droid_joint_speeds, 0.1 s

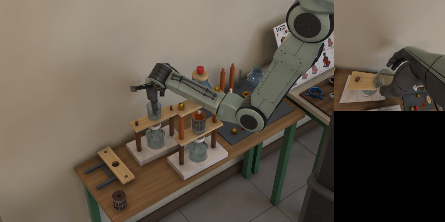R joints -15 11 88 -29 -76 54, 634 60 250, 0 1 -100, 79 -61 -1, 66, tips 19 13 149, 31 98 150, 8 99 150, -13 48 78. Torso joints 838. Base. Camera -410 994 1509, 53 -51 -68, -71 -71 -2

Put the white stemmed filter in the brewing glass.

[0.00, 0.02, 0.15, 0.02, -0.15, -0.08, 0.43, 0.000, 0.000, 0.000, 0.000, 0.000, 0.000, 0.000, 0.000, 0.000, 0.000, 0.000, 0.000, 0.000, 0.000, 0.000, 0.00]
